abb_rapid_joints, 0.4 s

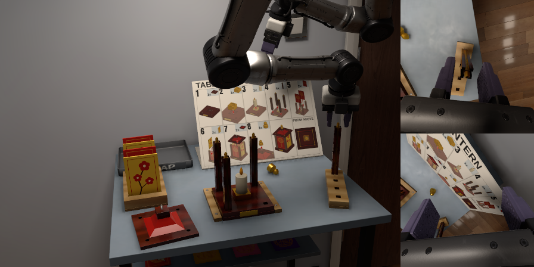R joints 11 44 -33 138 -151 102 32, 364 -240 369, 34 -3 -94, 32 -94 14, 94. L joints 39 -10 -122 100 20 -78 -113, 101 -174 191, 15 -28 -95, -89 -45 0, 36. Torso joints 621. Base. Camera -301 895 593, 61 -70 -36, -77 -64 -6
T_ROB_R: MoveAbsJ [10.6,44.0,-32.7,137.9,-151.1,102.0,31.6], vmax, fine, tool0;
T_ROB_R: g_MoveTo 94.0;
T_ROB_L: MoveAbsJ [39.2,-10.1,-122.1,100.4,20.4,-77.8,-112.8], vmax, fine, tool0;
T_ROB_L: g_MoveTo 35.8;
Set_torso [620.6];
Set_base [0.0,0.0,0.0];

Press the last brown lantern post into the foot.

T_ROB_R: MoveAbsJ [10.7,44.0,-32.7,138.0,-151.0,102.1,31.7], vmax, fine, tool0;
T_ROB_L: MoveAbsJ [34.0,-8.8,-122.9,91.6,16.2,-71.2,-115.8], vmax, fine, tool0;
Set_base [-0.1,-0.1,0.0];
